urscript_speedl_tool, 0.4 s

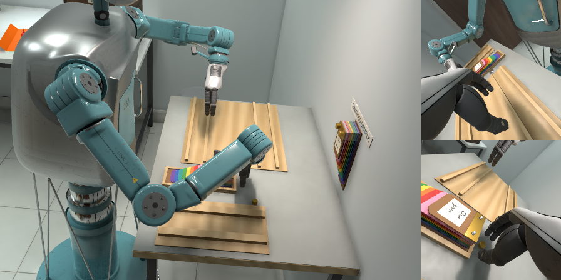R 153 778 964, 0 100 0, 17 0 98, 31, tips 15 24 125, 24 70 125, 6 69 125. L 52 710 1245, 0 100 0, 5 0 100, 65, tips 15 -7 124, 21 -86 125, 4 -86 125. Base. Camera 808, 4 56 83, 100 -7 0

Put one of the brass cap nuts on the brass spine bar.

speedl(in_tool([-0.002, 0.012, 0.030, 0.01, 0.01, 0.00]), a=5) # right
rq_move(176) # right
set_thumb([0.000, 0.000, 0.000]) # right
set_index([0.000, 0.000, 0.000]) # right
set_middle([0.000, 0.000, 0.000]) # right
speedl(in_tool([0.000, 0.000, 0.000, 0.00, 0.00, 0.00]), a=5) # left
rq_move(82) # left
set_thumb([0.000, 0.000, 0.000]) # left
set_index([0.000, 0.000, 0.000]) # left
set_middle([0.000, 0.000, 0.000]) # left
set_base([0.000, 0.000, 0.000])
